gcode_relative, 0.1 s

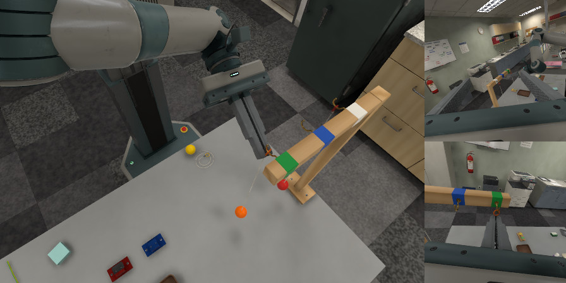R 648 -21 1298, 89 -21 -39, -22 -97 2, 3. L 423 439 1534, 61 -79 -7, -79 -60 -13, 128. Camera 763 -239 1729, -39 31 -87, 62 78 0

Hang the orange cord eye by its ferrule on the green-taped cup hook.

T1 G91 G1 X0.0 Y0.0 Z0.0 A0.0 B0.0 C0.0 S25.8
